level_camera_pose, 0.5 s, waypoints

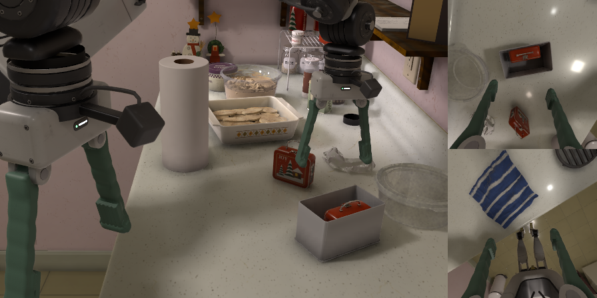R -135 298 398, 0 100 0, -38 0 -93, 124. L 215 416 877, 1 100 -6, -99 0 -16, 111. Camera 560, 1 42 91, 100 -2 0
R466574350500600500462500407124 L554604469501600494401500484111

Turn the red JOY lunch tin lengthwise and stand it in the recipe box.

R466574349 L546604504496600491410500543111
